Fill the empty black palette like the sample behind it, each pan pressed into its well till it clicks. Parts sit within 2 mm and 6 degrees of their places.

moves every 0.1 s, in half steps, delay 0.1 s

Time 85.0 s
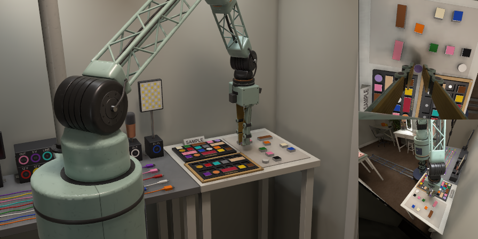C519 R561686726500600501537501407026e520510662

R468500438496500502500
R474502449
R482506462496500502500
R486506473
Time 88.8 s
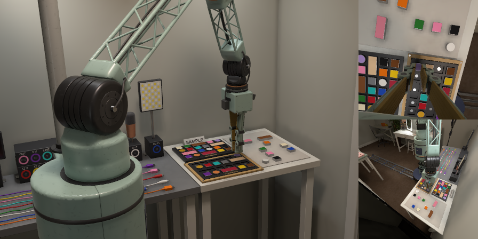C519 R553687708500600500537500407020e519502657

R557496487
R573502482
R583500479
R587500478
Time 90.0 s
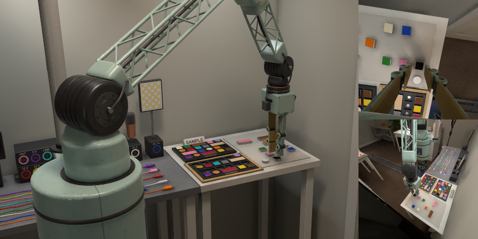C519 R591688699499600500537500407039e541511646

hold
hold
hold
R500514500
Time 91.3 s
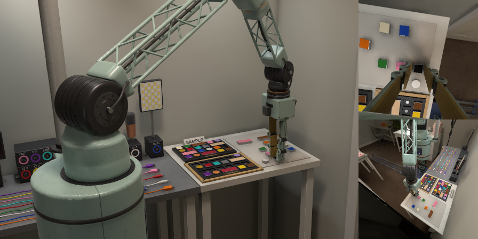C519 R592692699500600500537500407040e542514647

hold
hold
hold
R500498500
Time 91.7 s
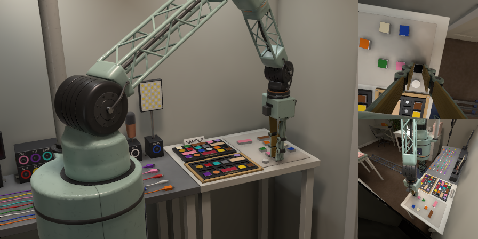C519 R592692699500600500537500407027e542514647

R500488500
R497476500
R487472497
R474478494
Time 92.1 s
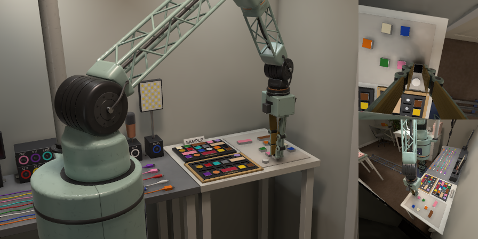C519 R591689699500600500537500407027e542512646

R456484491
R439490487
R420496482
R412500478
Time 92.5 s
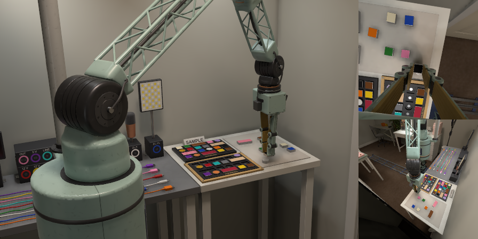C519 R580686696501600501537500407027e537505646

R418500481
R430502485
R449504487
R463506491
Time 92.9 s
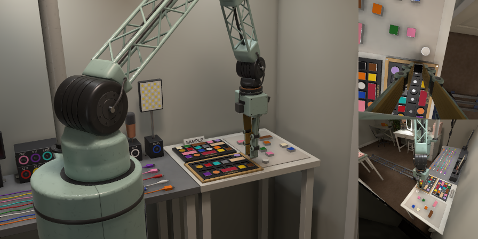C519 R564686693501600500537500407027e528498648

R478506495
R487506497
hold
hold
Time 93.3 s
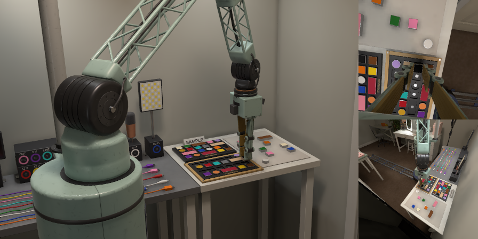C519 R559687691500600500537500407027e526498649

hold
R500510500
R500520500
R500520500
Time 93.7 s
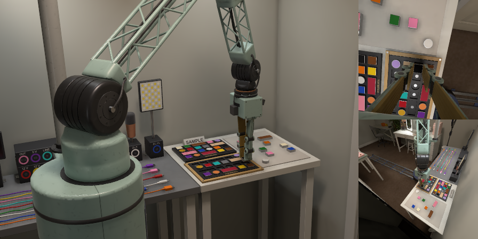C519 R559689691500600500537500407027e526499649

R500512500501500498510
R500504500501500498505
hold
hold
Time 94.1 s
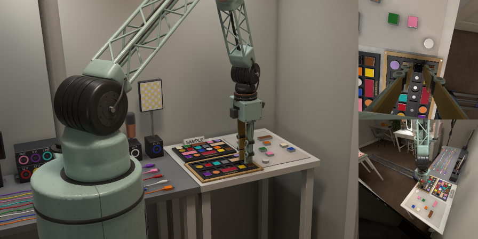C519 R559691692500600500537500407032e527501650

hold
R500496500
R500494500500500500484
hold
R500498500
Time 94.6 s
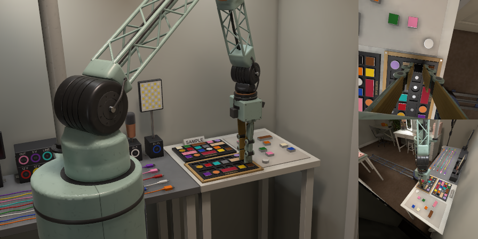C519 R559690692500600500537500407023e527500650

hold
R500500500
R500508500
R500514500
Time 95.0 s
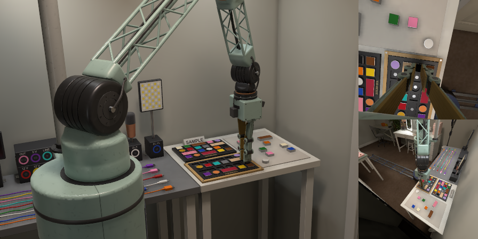C519 R559690692500600500537500407016e527500650

R500522500
R500530500
R500532500
hold
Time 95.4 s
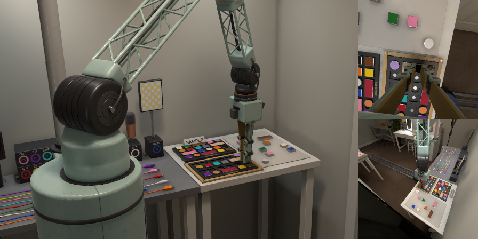C519 R559692692500600500537500407016e527501651

hold
R500512500
R500494500
R500480500
R502470501500500500524
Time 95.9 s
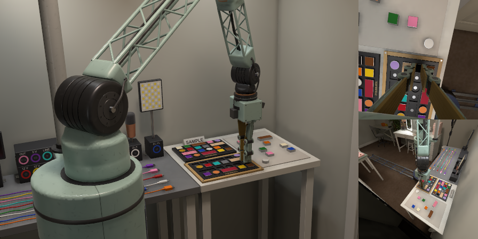C519 R559691692500600500537500407016e527501650

R509476508
R522486515
R539494528
R553498540
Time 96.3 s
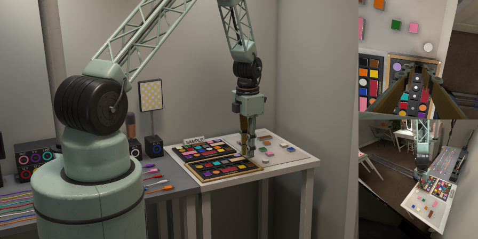C519 R562686694500600500537500407032e526498649

R568502549
R574500554
R570502551
R559504545503502497500
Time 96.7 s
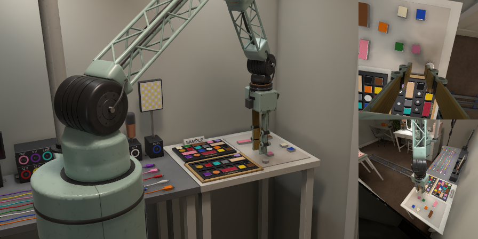C519 R577686704499600499537499407040e532506650

R545506533
R532508523
R520510513
R511508509
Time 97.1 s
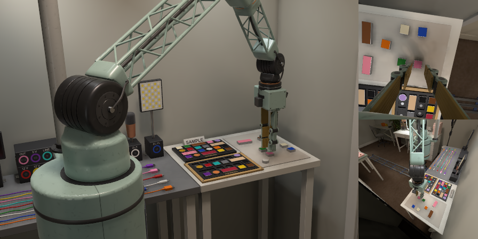C519 R586687711499600499536499407040e536513652

R505504504
R502500501
hold
hold
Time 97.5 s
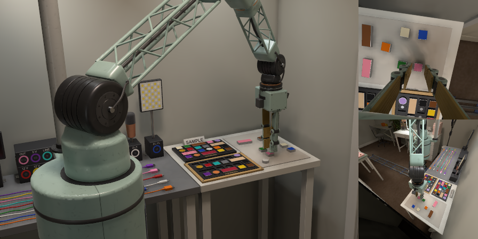C519 R587688712500600500536500407040e537515653

R498514499
R498528499
R500526500
R500512500
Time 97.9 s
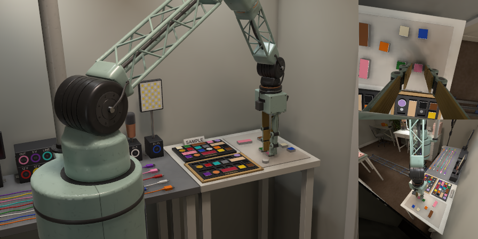C519 R587692712500600500536500407040e537516653

R500502500
R500500500500500500478
R500500500
hold
hold
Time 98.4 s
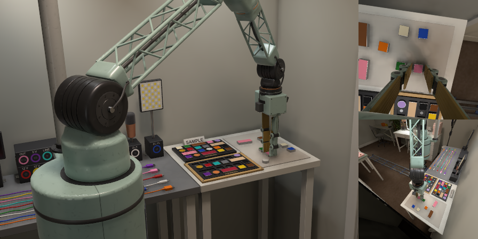C519 R587692712500600500536500407040e537517654

hold
hold
R500498500
R500488500
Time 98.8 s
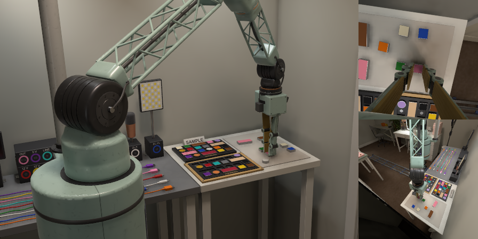C519 R587692712500600500536500407027e537518654

R497476500
R488472498
R475476496
R457484493
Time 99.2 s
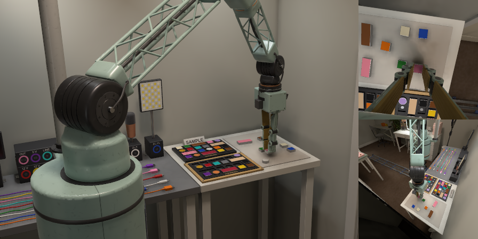C519 R586688711500600500536500407027e536514653

R436490490
R419496489499498502500
R408498487
R404500485
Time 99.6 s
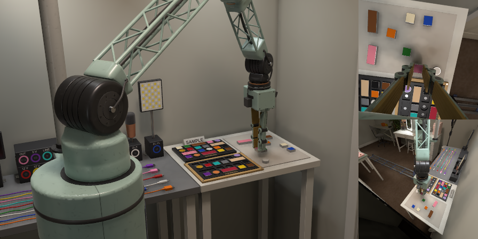C519 R573686710501600501536500407027e529507653

R406500486
R418500488
R432504489
R448504492
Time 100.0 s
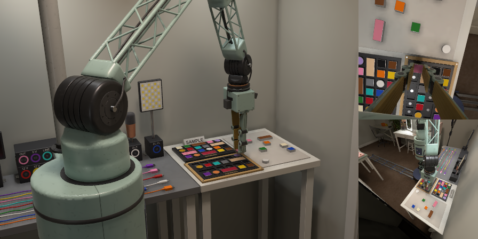C519 R553686707502600501537500407027e518500656

R464506494
R478506495
R488506498
R494504501
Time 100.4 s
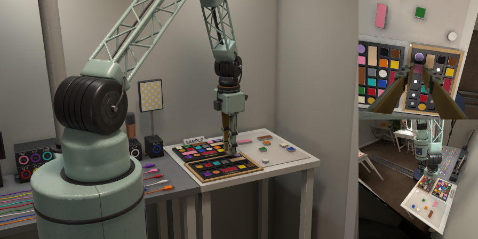C519 R545687705501600500537500407027e514499658

hold
hold
hold
R500510500
R500518500500498500500
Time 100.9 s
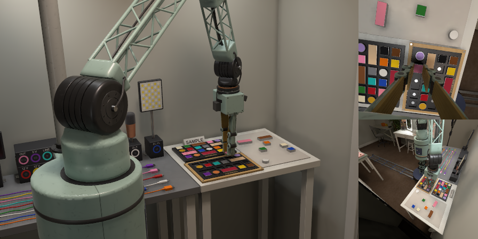C519 R544688705500600500537500407027e514499658

R500520500
R500510500501500498510
R500504500501500498505
hold
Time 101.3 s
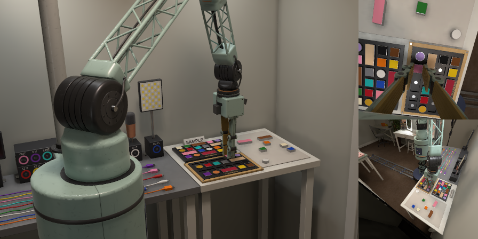C519 R544691705500600500537500407029e515502659

hold
hold
R500496500
R500494500500500500484
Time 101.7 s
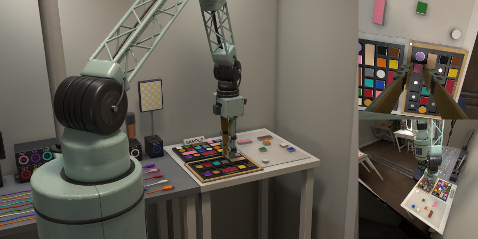C519 R544691705500600500538500407032e515502659

R500494500
hold
hold
hold
R502506501
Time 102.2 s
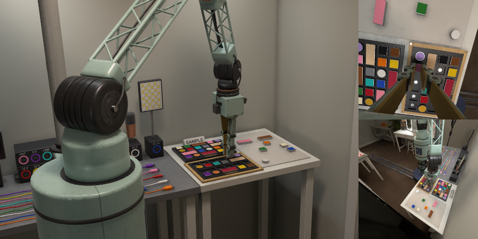C519 R544690705500600500538500407016e515501659

R500514500
R500524500
R500530500
R500532500
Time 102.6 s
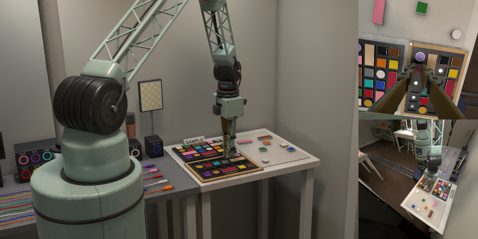C519 R544691705500600500538500407016e515502660

hold
hold
R500512500
R500494500
R500480500
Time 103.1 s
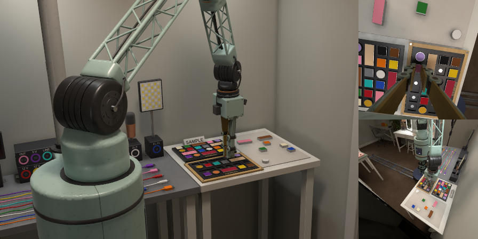C519 R544691705500600500538499407016e515502660

R502470501502500501524
R509476508500502500500
R520486516500504500500
R536494532500506500500
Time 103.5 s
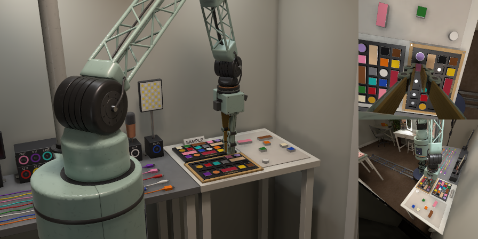C519 R545687706500600500537500407016e514499658

R553498543500506500500
R569502555500506500500
R578500563500506500500
R581500565
